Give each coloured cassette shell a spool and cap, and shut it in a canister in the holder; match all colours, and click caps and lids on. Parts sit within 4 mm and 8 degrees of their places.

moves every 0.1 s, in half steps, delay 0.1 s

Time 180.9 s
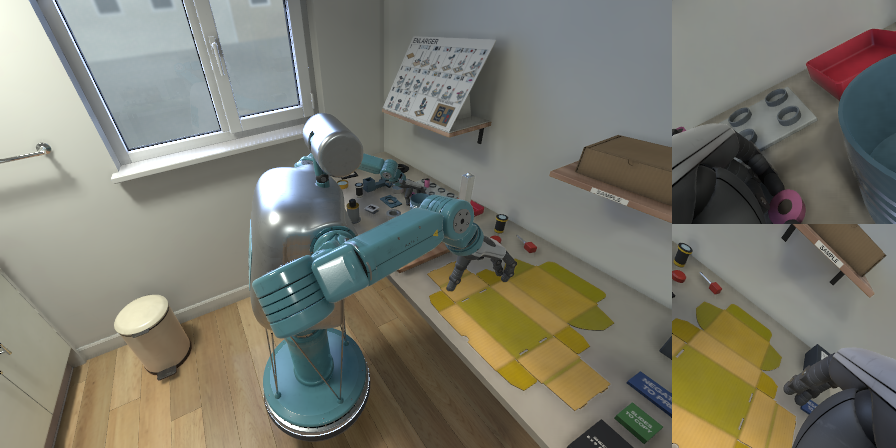C534 R563624371500600500597500524096t515488623i521606624m504606625e478581328 L576695565514596474412500452013t518473606i518434608m507457574e478631581

Lt499499499i500502498m500500498
Lt500496498i501503497m500500497
Lt500496499i501503498m500500497
L500500500t500495499i501505499m500500497
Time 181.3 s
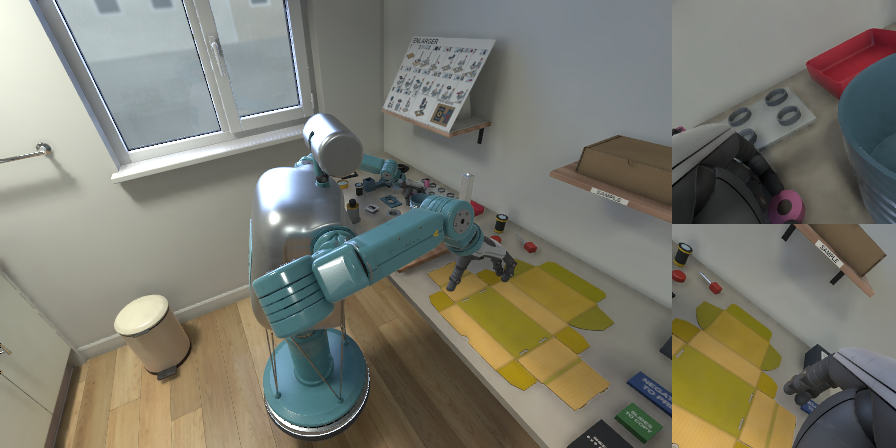C534 R564624371500600500597500524096t515488623i521606624m504606625e478581328 L576696565514596474412500452012t518473606i518434607m507457571e478631581

L501486503498498499500m500500497
L504468506498492499500i501506499m500500497
L513450522501484498500t500497499i500504499m500500497
L521442543500476500500t500499499i500503499m500500497
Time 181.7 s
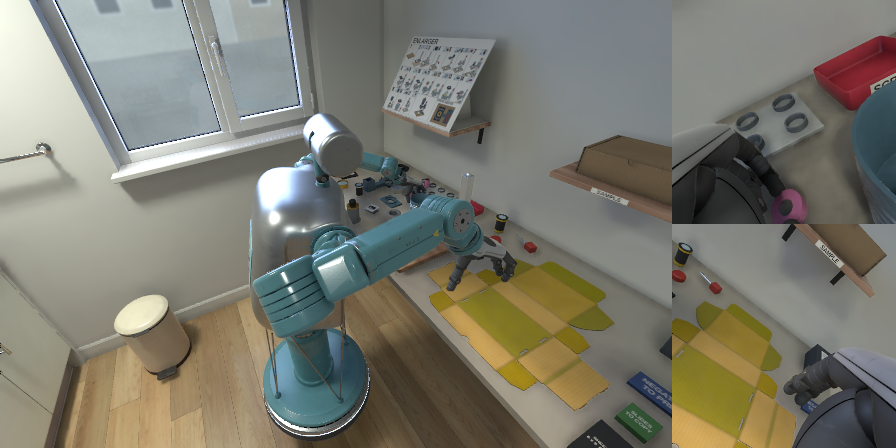C534 R564624372500600500597500524096t515488623i521606624m504606625e478581328 L576691566515595474414500448012t517473606i518435608m507457568e478631581

L534448565500470500500m500499498e527482496
L543460580500466500500
L548470590502466501500m500499500
L548480590500466500500m500500501
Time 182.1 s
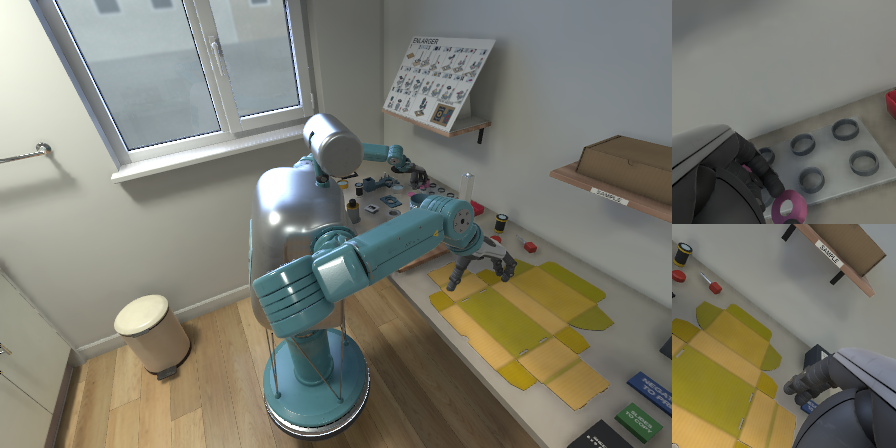C534 R564624371500600500597500524096t515488623i521606624m504606625e478581328 L584681580521595478428500430012t518473606i517435608m507456566e482627580

L544488584501468498500t500498499
L538494571503474499500t500497499i501504499m500500499
L528498552502480501500i501505498m500499498
L518500535502486501500t500496498m500499497
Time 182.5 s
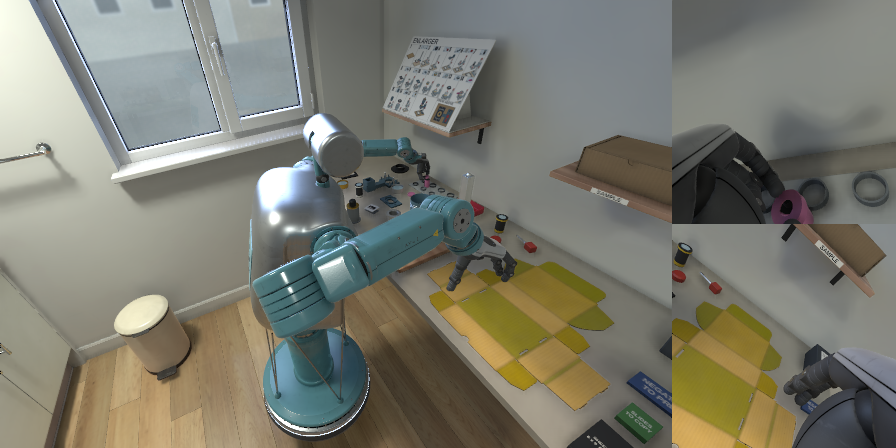C534 R564624371500600500597500524096t515488623i521606624m504606625e478581328 L593679597524595483444499417012t518473606i518435608m507456566e493628576

L508500518t500497498
Lt499499499i500503499
L502500501501500498500m500501501
Lm500501502
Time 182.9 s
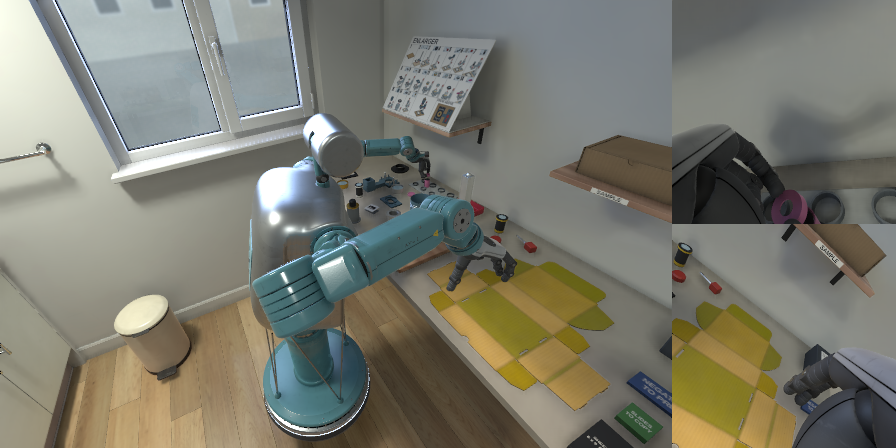C534 R564624371500600500597500524096t515488623i521606624m504606625e478581328 L595679601525596485448500415013t517473607i517435608m507455563e497628574

L500500500t500499499m500501503
L500500500501500503500
L503504499506500511500
L505510498511500520500
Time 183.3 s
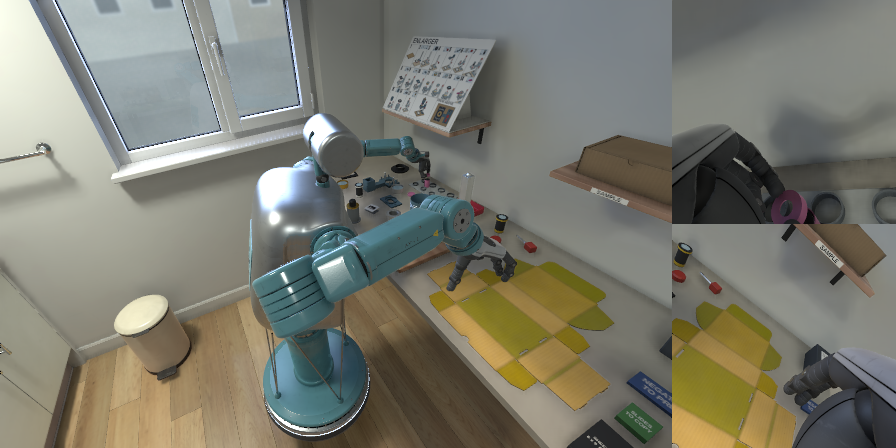C534 R564624372500600500597500524096t515488623i521606624m504606625e478581328 L595679601522597486448500415012t517473606i517435608m507456566e499628573

L505512498514500525500
L503512499512500524500
L503512499507500516500
L500514500
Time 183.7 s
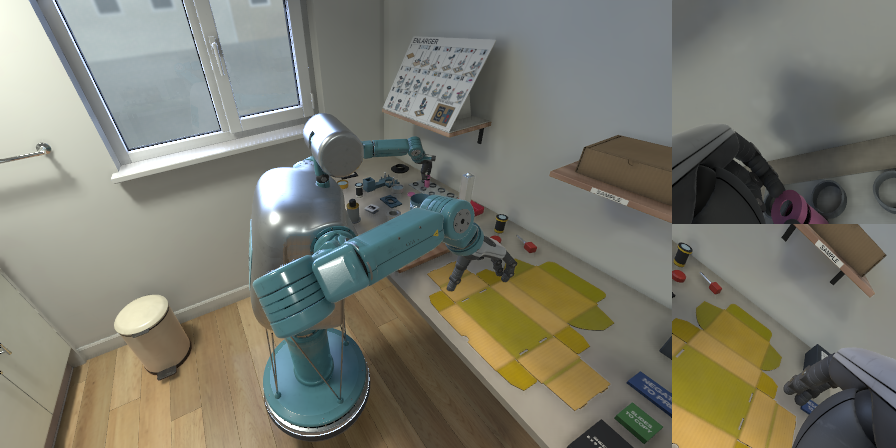C534 R564624371500600500597500524096t515488623i521606624m504606625e478581328 L595681601508599494448499415012t517473606i517435608m507456566e506627569

L500514500
L500512500
L500510500
L500508500
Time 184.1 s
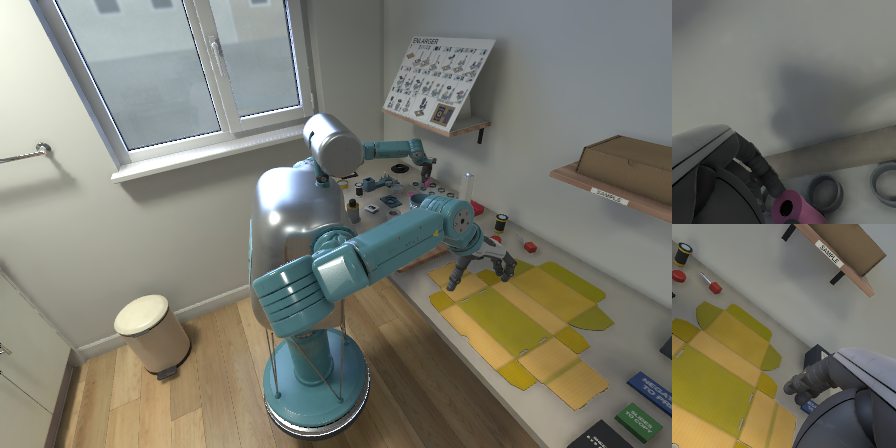C534 R564624371500600500597500524096t515488623i521606624m504606625e478581328 L595684601507600494448498415012t517473606i517435608m507456566e507628568

hold
hold
Li500502499
L500498500i500501500
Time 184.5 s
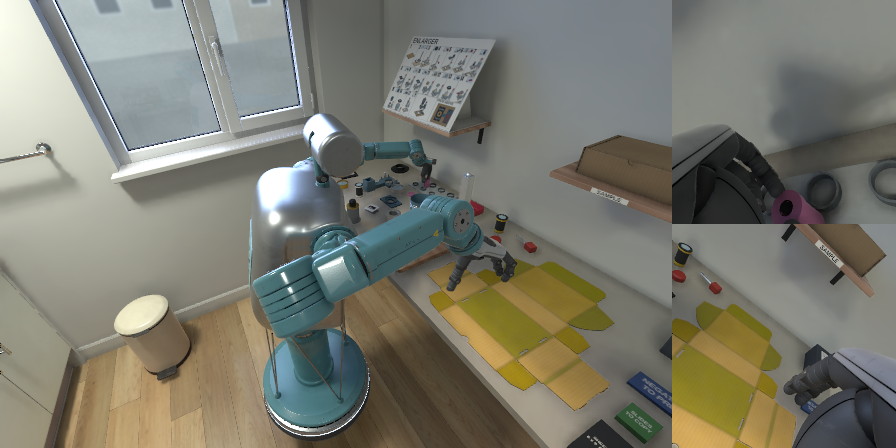C534 R564624371500600500597500524096t515488623i521606624m504606625e478581328 L595685601507600494448499415012t517473606i517435608m507456566e507629568

Lt500501500i500499500
hold
Lt500502500i500499500
Lt500503500i500498500
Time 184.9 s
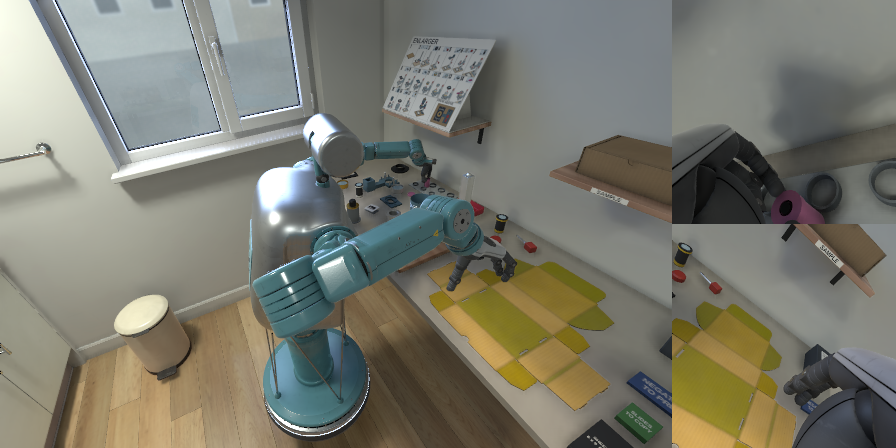C534 R564624371500600500597500524096t515488623i521606624m504606625e478581328 L595684601507600494448499415014t517474606i517433608m507456566e507629568

L500496500496500490500e484494513
L500494500489500478500i500498500m500500502
L498492499486500475500m500500504
L498492499488500476500m500500506
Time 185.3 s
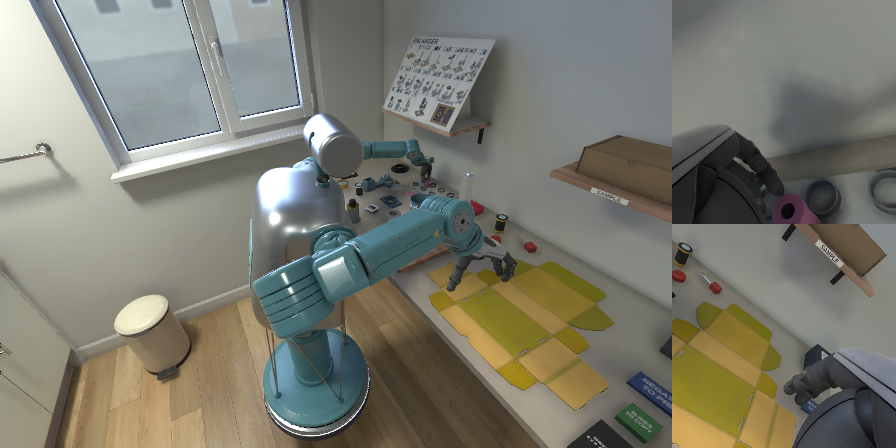C534 R564624371500600500597500524096t515488623i521606624m504606625e478581328 L596683601516598489448500415018t517476606i517431608m507456568e504628571

L500492500491500484500
L500494500t500497500i500503500m500500504
Lt500495500i500505500
hold
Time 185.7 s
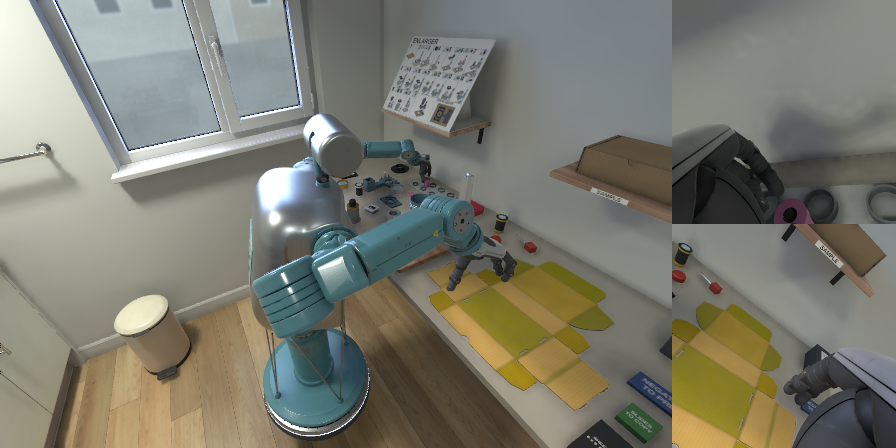C534 R564624371500600500597500524096t515488623i521606624m504606625e478581328 L596682600526595485448500415016t517475607i517432608m507456574e499629574

L500502500t500497500
Lt500498500
Lt499502499i500502499
Lt500498499i501505498m500500498
Lt500501500i500501500m499500500
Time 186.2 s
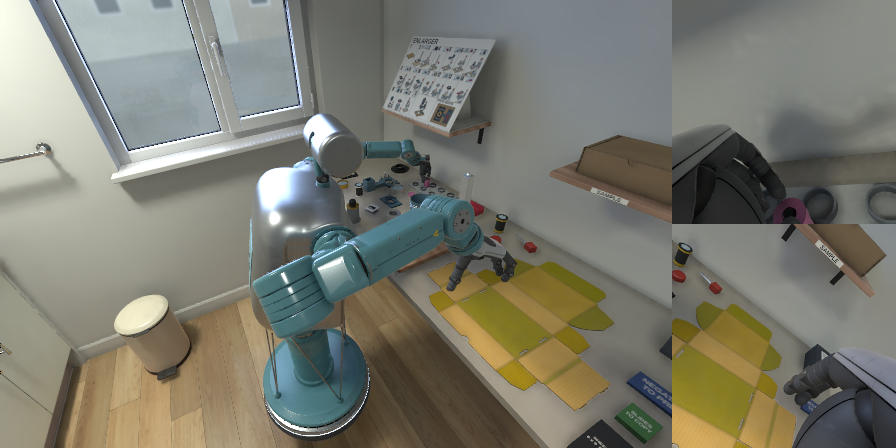C534 R564624371500600500597500524096t515488623i521606624m504606625e478581328 L596682600525595485448500415010t517471606i518436608m507456574e499629574

L500502500t500497499i500503499m500500499
L500504500500498500500t500499501i499498501m500500501
L500508500
L500514500
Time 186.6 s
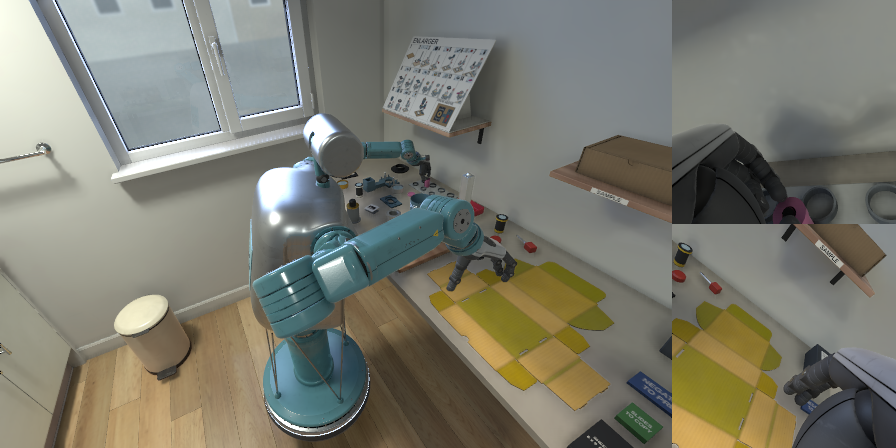C534 R564624371500600500597500524096t515488623i521606624m504606625e478581328 L596683600526595485448500414007t517470606i518438607m506456573e499629574

L497524501i500499500
L496536500t500501500i500499500
L495548502
L493556501t500502502
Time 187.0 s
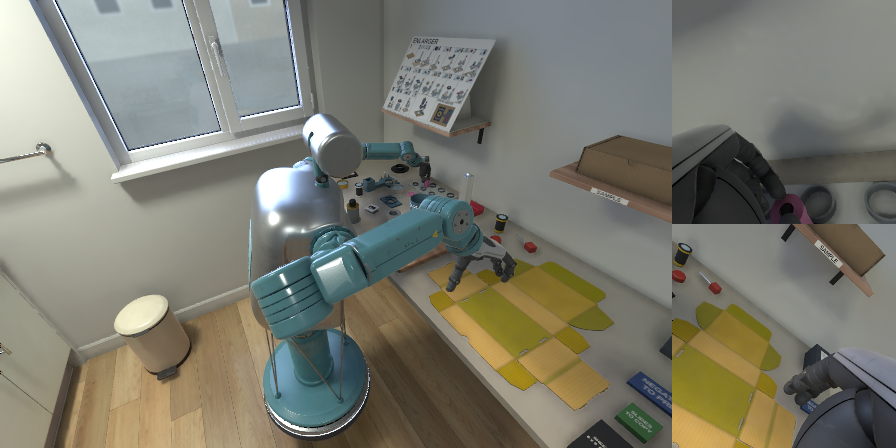C534 R563624371500600500597500524096t515488623i521606624m504606625e478581328 L596684600527595485449501414008t518469604i518436606m506456574e498630574

L493556501i499498502
Lt499499502i500501502m500500499
L495552502499500508500t499495501i500505501m500500497
Lt500492500i501508500
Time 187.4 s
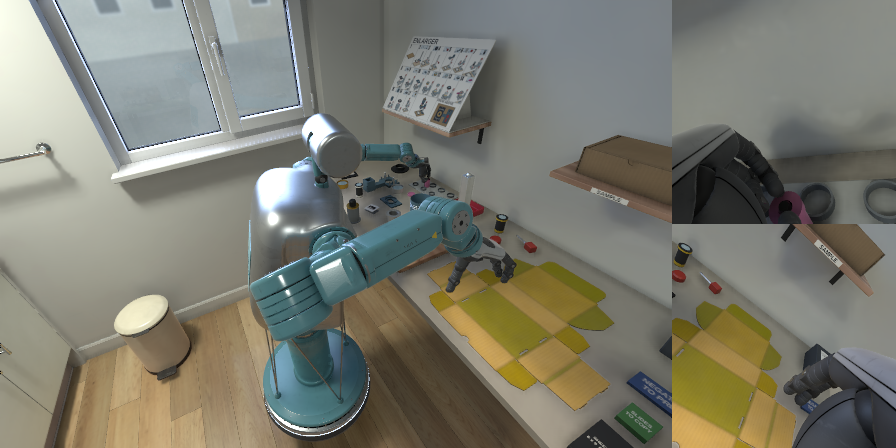C534 R563624371500600500597500524096t515488623i521606624m504606625e478581328 L596685600528595485448502414008t519469603i518435604m506456574e498631574

L495552502t500491500i501508499m500500497
L496550500t499495502i500504501m500500497
L498526499t498500504i499501503m500500497
L501494498t498504506i499498505m500500497
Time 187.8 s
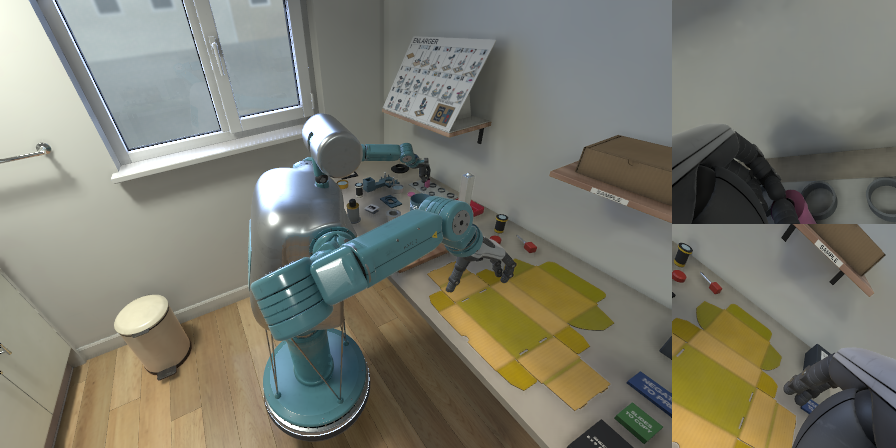C534 R563624371500600500597500524096t515488623i521606624m504606625e478581328 L596685601528595486449502414000t520460599i520442601m506456570e498631574

L501484498t499506506i499497505m500500497
L501486498t499509505i499494504
L501490498t499507503i499495502m500499500
Lt499508501i499494501m500500504
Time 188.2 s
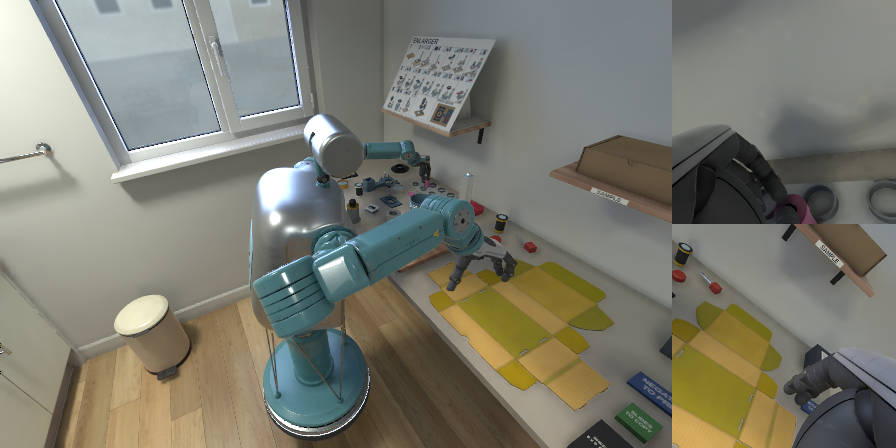C534 R564624371500600500597500524096t515488623i521606624m504606625e478581328 L596683600525596485448500414002t518465605i518439607m507456566e499630574

L502498501t499508501i499493500m500500506
Lt499508502m500500506
Lt500504500m500500504
Lt500502499
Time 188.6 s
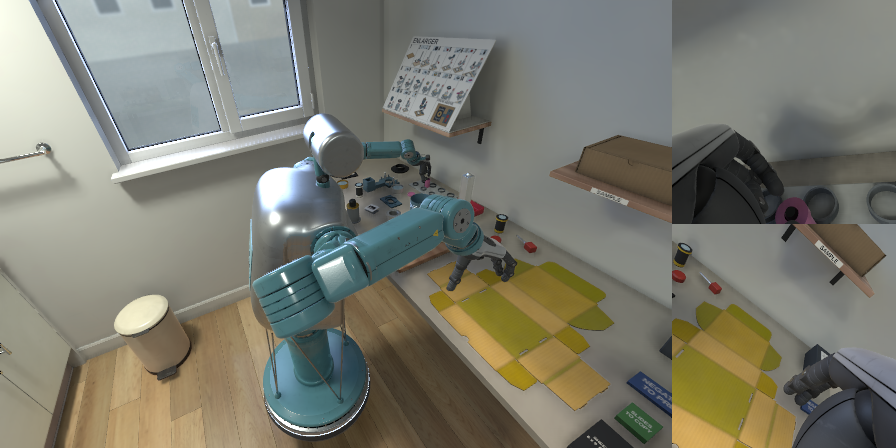C534 R564624371500600500597500524096t515488623i521606624m504606625e478581328 L596682600525596485448500414016t517475607i517431608m507456572e499630574

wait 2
L501500498
L503502499
L503510499
L500520500t500497500i500503500
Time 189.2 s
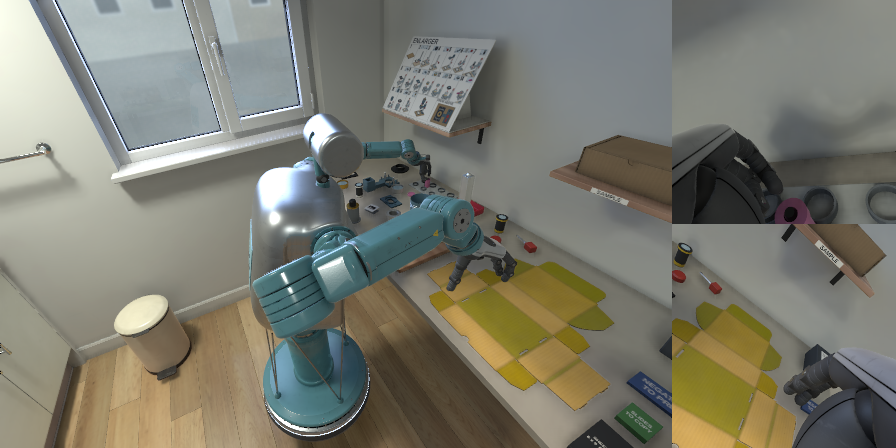C534 R564624371500600500597500524096t515488623i521606624m504606625e478581328 L596682600525596485448500414018t517477606i517430608m507456574e499630573

L500518500t500495500i500505500
L500512500
Li501505500
Lt500502500i500501500
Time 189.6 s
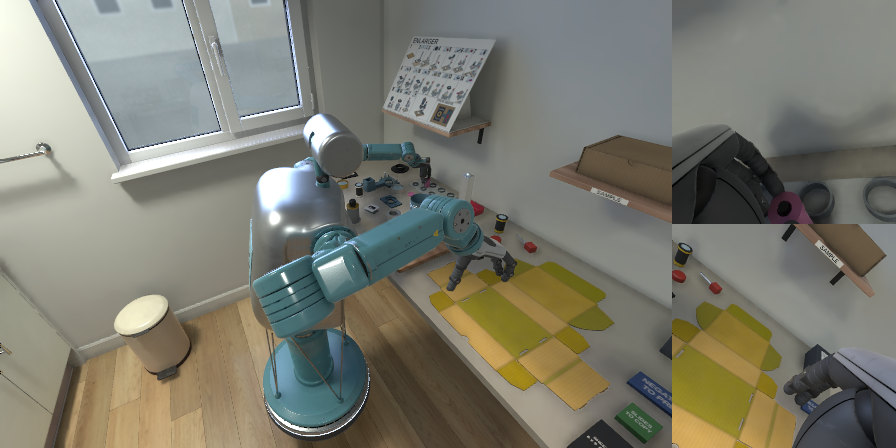C534 R564624371500600500597500524096t515488623i521606624m504606625e478581328 L596685600525596485449500414013t517473606i517434608m507456574e499631573

Lt500499499i500504498m500500499
Lt501495498i501506497m500500497
hold
Lt500493498i501507498m500500497
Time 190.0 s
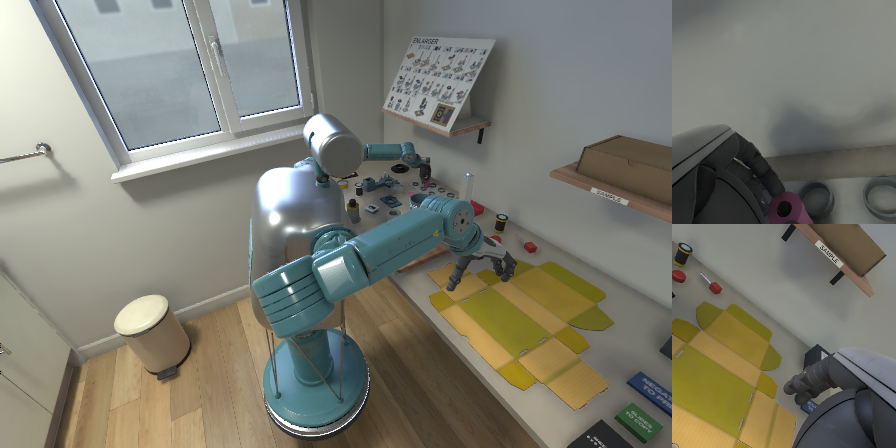C534 R564624371500600500597500524096t515488623i521606624m504606625e478581328 L596685600525596485448500414013t518473606i517435607m507456572e499631573

Lm500500497
Li501508497m500500497
Lm500500497
L500500500
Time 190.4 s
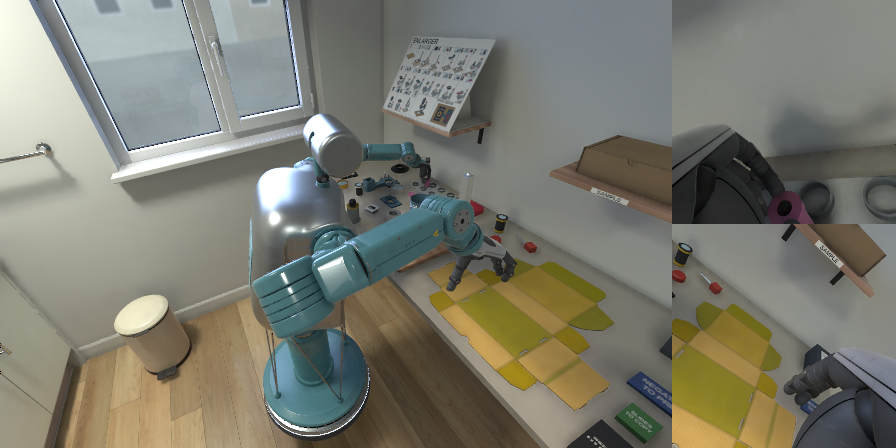C534 R564624371500600500597500524096t515488623i521606624m504606625e478581328 L596685600525596485448500414012t517473606i517434608m507456569e499631573

L500486500m500500497e499486502
L496468500500496500500
L476454501501488498500m500500497
L452454502500478500500
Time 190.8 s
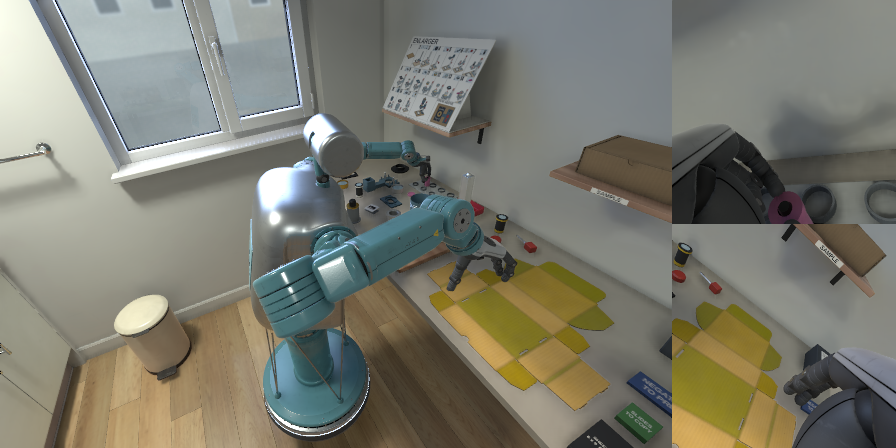C534 R564624371500600500597500524096t515488623i521606624m504606625e478581328 L596682600525596485449500414012t517473607i517435608m507456565e499629574

L424458506498470499500
L405466507498464499500m500499499
L392472506500462500500
L390478505499462502500
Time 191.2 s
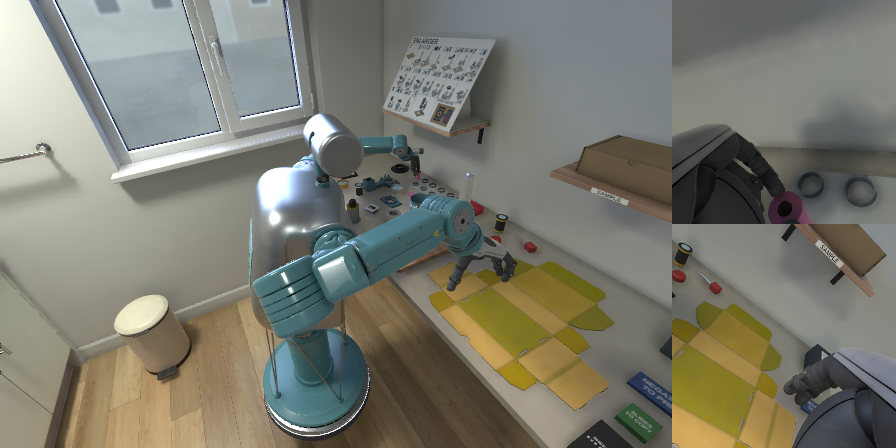C534 R564624371500600500597500524096t515488623i521606624m504606625e478581328 L578672601529595492472500404013t517473607i517435608m507456563e481625581

L387482506499460502500
L387486506499460502500
L387488506499460502500
L387490506497460501500
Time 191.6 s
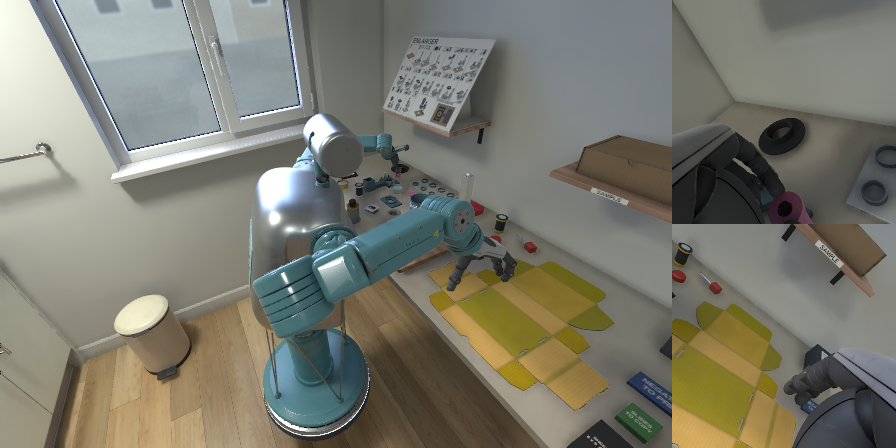C534 R564624371500600500597500524096t515488623i521606624m504606625e478581328 L554669603531595501500500400013t517473607i517435608m507455563e465623583

L386490506497460501500
L386492506499462502500
L386494506499462502500
L387496506499460502500
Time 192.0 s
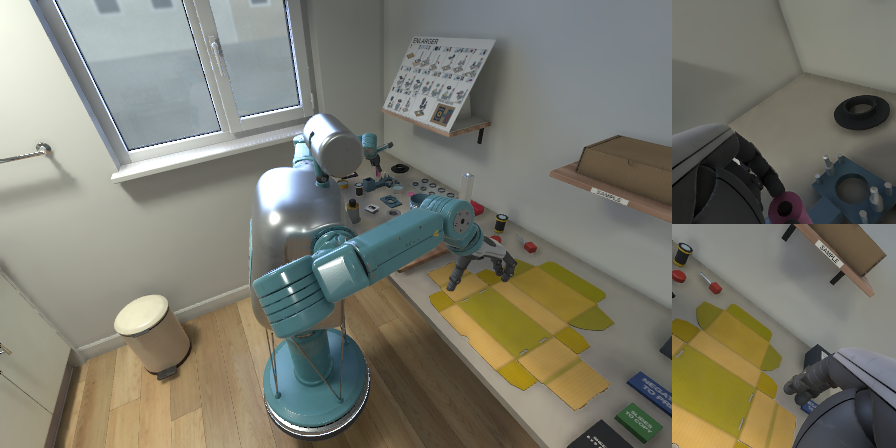C534 R564624371500600500597500524096t515488623i521606624m504606625e478581328 L533667604530595508525500403013t517473607i517435608m507455563e452622583

L387498506499460502500e433498484
L386498506497460503500e433506479
L386498506497460501500e429504473
L387500506499460502500
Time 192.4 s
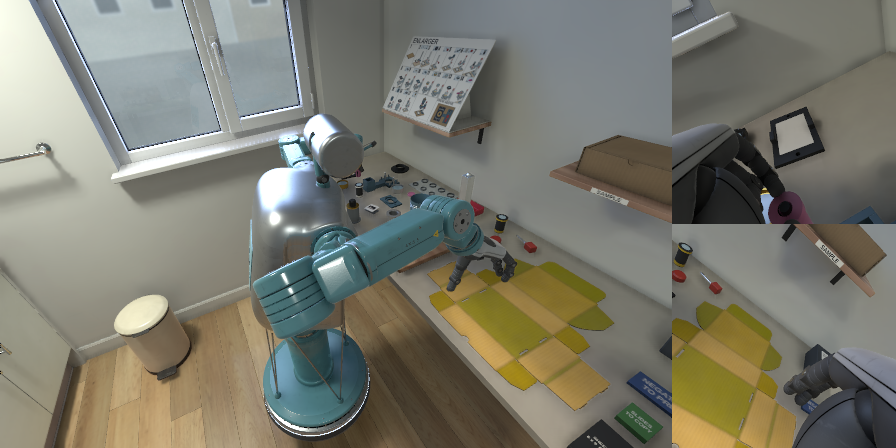C534 R564624371500600500597500524096t515488623i521606624m504606625e478581328 L509666606526595515552500415013t517473607i517435608m507455563e437621579

L387504506499460502500
L389504507499462502500
L398506506499466502500e442476462
L412508505499470502500e454462464
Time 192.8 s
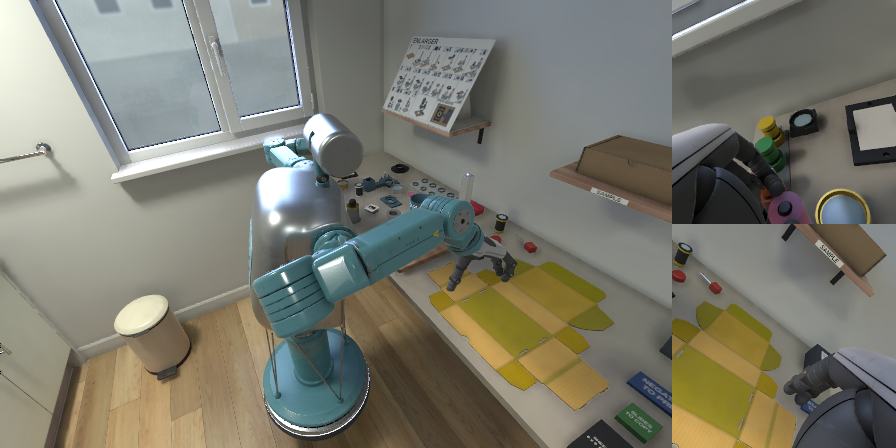C534 R564624372500600500597500524096t515488623i521606624m504606625e478581328 L482666608520595522576499435013t517473607i517435608m507455563e419619569

L438512503500476500500
L462512502500484500500
L482508501
L493504501499498502500
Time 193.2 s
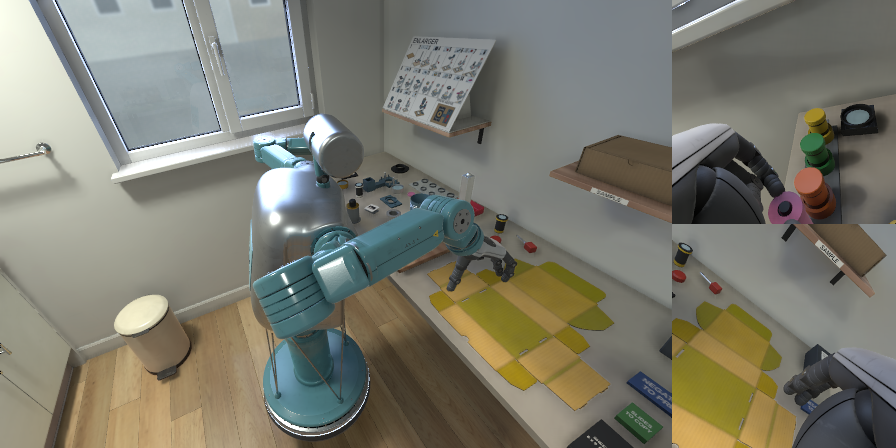C534 R564624371500600500597500524096t515488623i521606624m504606625e478582328 L470668609516595525585499448013t517473607i517435608m507455563e414615566

hold
hold
L503508499
L503518497
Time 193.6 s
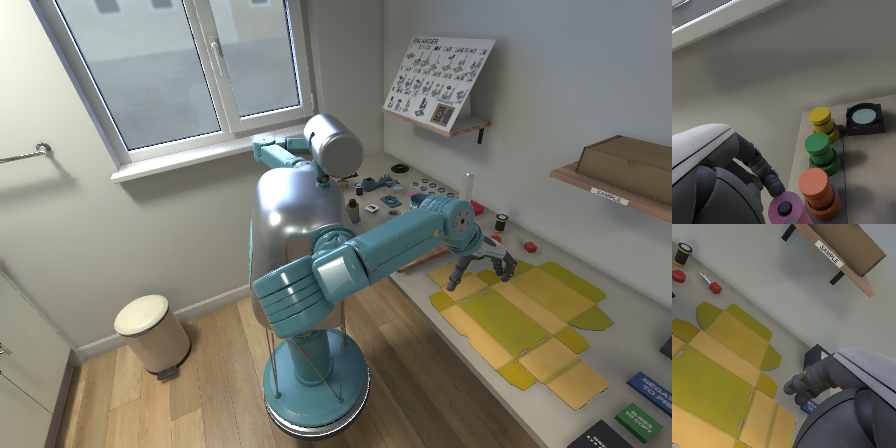C534 R564624371500600500597500524096t515488623i521606624m504606625e478582328 L469669609515596525585500448013t517473607i517435608m507455563e414615566

L503520497
L501520498
L500522500501500498500
L500524500
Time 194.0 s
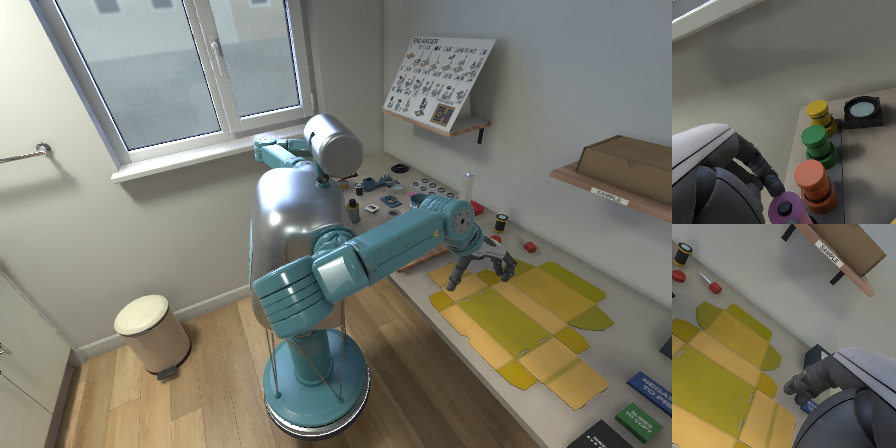C534 R564624371500600500597500524096t515488623i521606624m504606625e478582328 L470673608515596525585500448013t517473607i517435608m507455563e415615566

L500526500
L498526499
L499522502
L499516502
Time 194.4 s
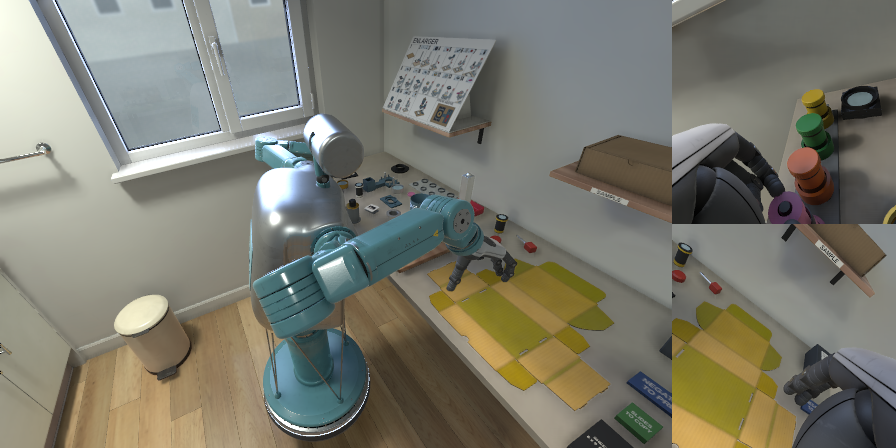C534 R564624371500600500597500524096t515488623i521606624m504606625e478582328 L470678608516595525585499448013t517473607i517435608m507455563e416615567

L500508500
hold
hold
hold
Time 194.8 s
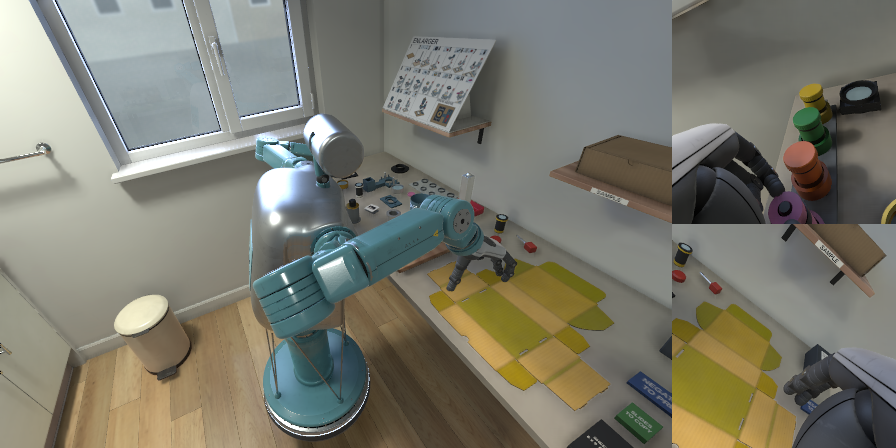C534 R564624371500600500597500524096t515488623i521606624m504606625e478582328 L470680609516595525585500448013t517473607i517435608m507455563e416615567

L500502500t500497499i501504499
Lt499500500i500501500
L500502500t500501500i500499500
L500500500t500502500i500498500
L500498500t500503500i500497500
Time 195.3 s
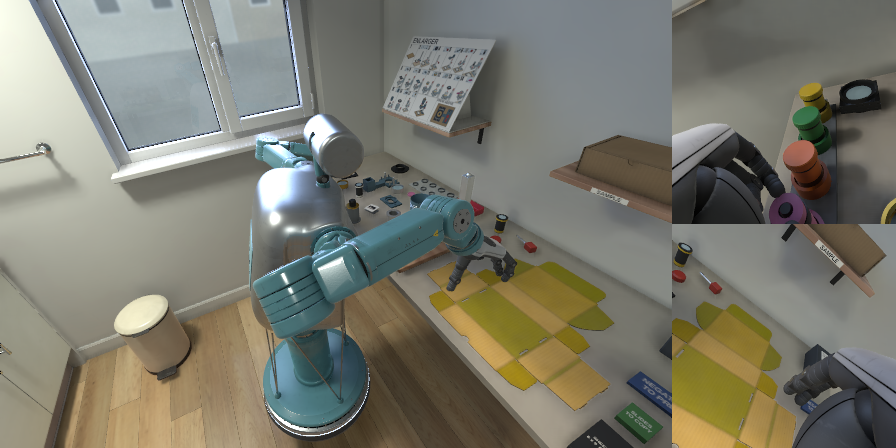C534 R564624371500600500597500524096t515488623i521606624m504606625e478582328 L470681609516595525585499448014t517473607i517434608m507455563e416616567

L500494500t500503500i500497500
L500482500i500497500m500501505
L504470500500502500500m500502507
L524468494499510502500t499505499i499494499m500501508
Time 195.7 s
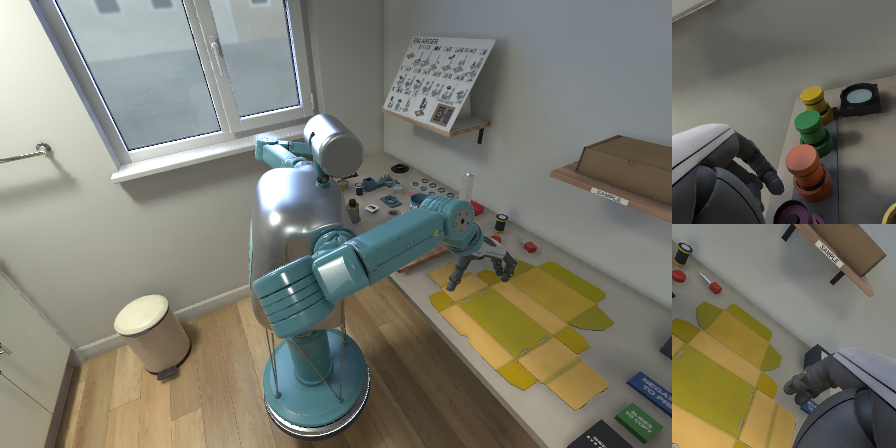C534 R564624371500600500597500524096t515488623i521606624m504606625e478582328 L470678609516595525585499448018t517477607i517430608m507456565e416615567

L545472490497518503500m500500506
L572478486494526504500t499504500m500499504
L592484481494532504500
L601492478495536507500m500500502
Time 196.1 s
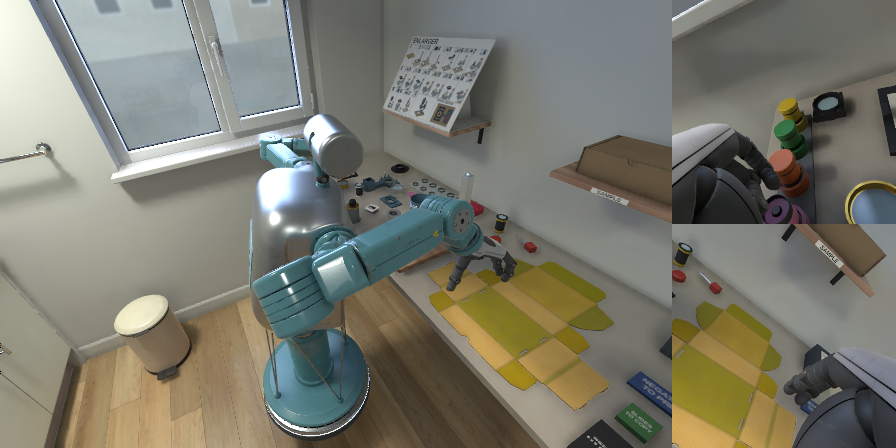C534 R564624371500600500597500524096t515488623i521606624m504606625e478582328 L482672606517596520577500436026t516481606i516425607m507456573e420615570

L606496478495536507500
L608498479495536507500
L608502479495536507500
L608504479495536507500
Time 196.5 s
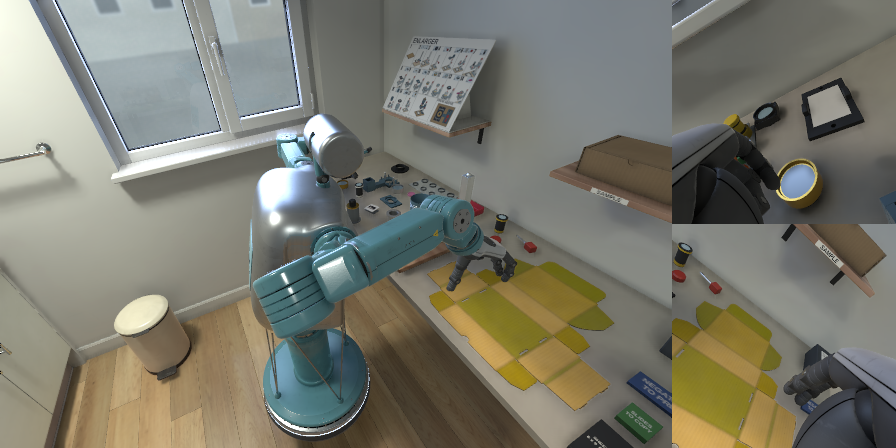C534 R564624371500600500597500524096t515488623i521606624m504606625e478581328 L504672601516598512557500418026t516482607i516425607m507457574e436619579

L607506476495538507500
L607508476498538506500
L608508479498536506500e585514508
L608512479497536507500e590510502
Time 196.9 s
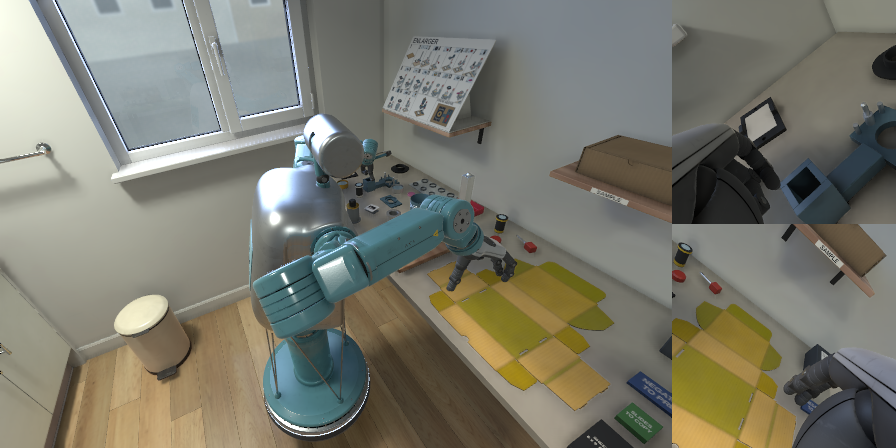C534 R564624371500600500597500524096t515488623i521606624m504606625e478581328 L527673595513599505532500405026t516482607i516425607m507457575e455623583

L606512478499536508500
L605518475500538506500
L607522476500538506500
L604526477500536506500
